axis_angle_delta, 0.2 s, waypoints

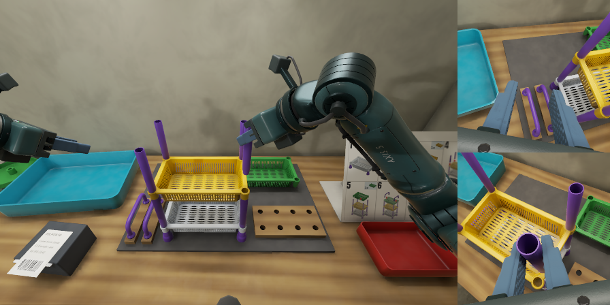R 470 -40 1134, 55 48 -68, 66 -75 0, 19. L 476 343 1108, 67 -31 -68, -42 -91 0, 37. Base. Head 0 36. Camera 117 0 1353, 81 0 -59, 0 -100 0

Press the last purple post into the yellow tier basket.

right position: 0.1 -0.1 0.0; rotation: 0.20 0.96 0.21 0.1; gripper: 1.0
left position: 0.0 0.0 0.0
base: 0.0 0.0 0.0
head: 0.1 0.0
